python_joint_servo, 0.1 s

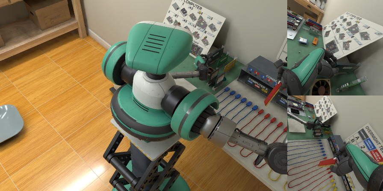R joints 55 74 -10 108 100 -97 -9, 415 -339 1197, -1 -1 -100, 77 63 -2, 16, tips 14 26 124, 15 68 125, 7 45 63, -10 43 56, -22 42 51. L joints 38 11 -48 78 -40 -81 162, 655 140 909, 93 -5 -35, -3 -100 4, 9, tips 13 -35 124, 22 -59 125, 0 -59 125, -9 -41 57, -21 -41 52. Torso joints 282. Base. Camera -509 -504 1964, 46 49 -74, 72 -69 -1
right.servo_j([0.965, 1.298, -0.175, 1.886, 1.743, -1.690, -0.153])
right.gripper.move(0.016)
right.move_thumb(0.014, 0.026, 0.124)
right.move_index(0.015, 0.068, 0.125)
right.move_middle(0.007, 0.045, 0.063)
right.move_ring(-0.010, 0.043, 0.056)
right.move_little(-0.022, 0.042, 0.051)
left.servo_j([0.670, 0.196, -0.844, 1.362, -0.694, -1.413, 2.826])
left.gripper.move(0.009)
left.move_thumb(0.013, -0.035, 0.124)
left.move_index(0.022, -0.059, 0.125)
left.move_middle(0.000, -0.059, 0.125)
left.move_ring(-0.009, -0.041, 0.057)
left.move_little(-0.021, -0.041, 0.052)
torso.move(0.282)
base.move(0.000, 0.000, 0.000)

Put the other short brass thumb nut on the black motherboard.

right.servo_j([0.959, 1.303, -0.169, 1.889, 1.748, -1.688, -0.153])
right.gripper.move(0.000)
right.move_thumb(0.016, 0.045, 0.119)
right.move_index(0.018, 0.049, 0.119)
right.move_ring(-0.010, 0.044, 0.055)
right.move_little(-0.021, 0.041, 0.051)
left.servo_j([0.671, 0.199, -0.834, 1.401, -0.687, -1.432, 2.802])
left.gripper.move(0.000)
left.move_thumb(0.019, -0.072, 0.105)
left.move_index(0.020, -0.039, 0.116)
left.move_middle(0.005, -0.040, 0.115)
left.move_ring(-0.010, -0.042, 0.057)
left.move_little(-0.021, -0.042, 0.051)
